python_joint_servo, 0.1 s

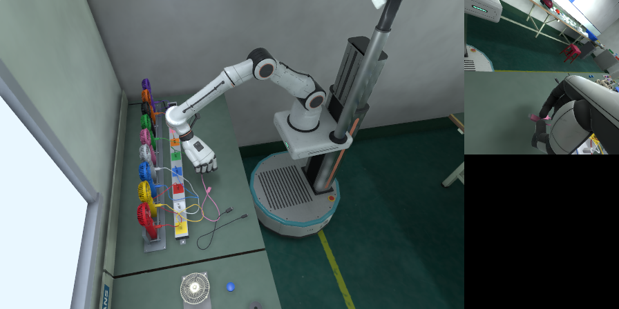R joints -5 44 76 -121 -95 75, 626 154 77, 6 -1 -100, -60 80 -4, 0, tips 25 52 154, 26 80 156, 9 63 95, -14 59 85, -31 57 77. Torso joints 479. Base. Camera 688 956 1137, -15 -62 -77, -97 25 -1
arm.servo_j([-0.096, 0.769, 1.324, -2.105, -1.664, 1.313])
arm.gripper.move(0.000)
arm.move_thumb(0.025, 0.052, 0.154)
arm.move_index(0.026, 0.080, 0.156)
arm.move_middle(0.009, 0.063, 0.095)
arm.move_ring(-0.014, 0.059, 0.085)
arm.move_little(-0.031, 0.057, 0.077)
torso.move(0.479)
base.move(0.000, 0.000, 0.000)

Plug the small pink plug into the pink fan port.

arm.servo_j([-0.034, 0.715, 1.409, -2.092, -1.524, 1.245])
arm.move_thumb(0.025, 0.053, 0.154)
arm.move_index(0.026, 0.078, 0.156)
arm.move_ring(-0.014, 0.059, 0.084)
arm.move_little(-0.030, 0.057, 0.076)
